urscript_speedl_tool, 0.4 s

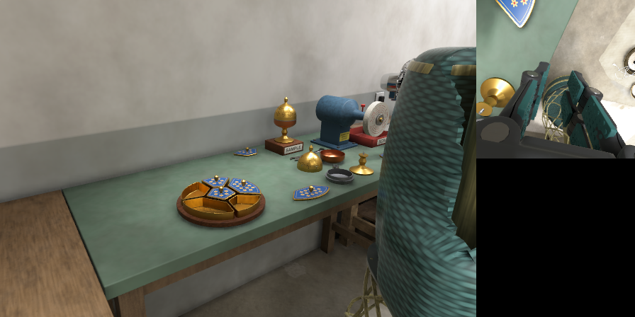R 665 354 1210, 0 100 -1, 69 0 -73, 28. Base. Camera 499, 0 34 94, 100 1 0

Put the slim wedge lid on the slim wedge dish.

speedl(in_tool([0.151, 0.027, 0.009, 0.01, 0.00, 0.28]), a=5)
rq_move(192)
set_base([0.000, 0.000, 0.002])
